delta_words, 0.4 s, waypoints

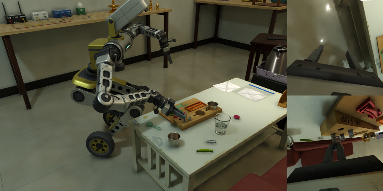R 195 701 1067, 83 50 -23, 27 1 96, 13. L 187 607 1707, 34 94 -7, 4 -8 -100, 74. Base. Camera 780, -2 47 88, 100 3 0

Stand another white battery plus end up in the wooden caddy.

R left 1 down 23 tipaway 0 close 5
